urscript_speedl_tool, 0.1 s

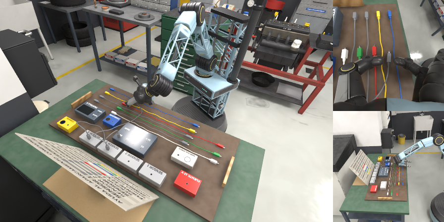R -157 666 795, -56 70 44, 62 0 78, 24, tips 0 -25 158, 30 125 157, 0 22 160, -30 122 159. Base. Camera 704, 3 68 73, 100 -5 0

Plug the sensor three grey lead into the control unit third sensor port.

speedl(in_tool([-0.028, 0.000, 0.029, 0.00, 0.00, 0.00]), a=5)
rq_move(216)
set_thumb([0.000, 0.000, 0.000])
set_index([0.000, 0.000, 0.000])
set_middle([0.000, 0.000, 0.000])
set_ring([0.000, 0.000, 0.000])
set_base([0.000, 0.000, 0.00])
